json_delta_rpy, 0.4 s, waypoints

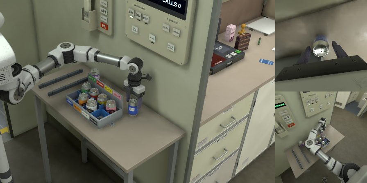R 801 -153 73, 0 1 -100, 14 -99 -1, 72. Base. Camera -72 -1359 1152, 49 67 -56, 82 -57 4

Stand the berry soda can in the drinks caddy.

{"arm": {"position": {"x": 0.1, "y": 0.1, "z": 0.1}, "rotation": {"roll": -0.3, "pitch": 0.3, "yaw": -0.1}, "grip": 0.38}, "base": {"forward": -0.2, "left": 0.4, "turn_left": 0.0}}
